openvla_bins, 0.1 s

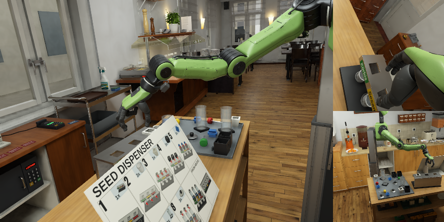R -108 49 831, 5 88 48, -99 12 -12, 62, tips 15 8 124, 24 85 125, 6 85 125, -10 40 66. Base. Camera 519, -8 -95 -30

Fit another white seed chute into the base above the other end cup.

128 128 128 128 128 128 165 128 128 128 128 128 128 128 128 128 128 128 128 128 128 126
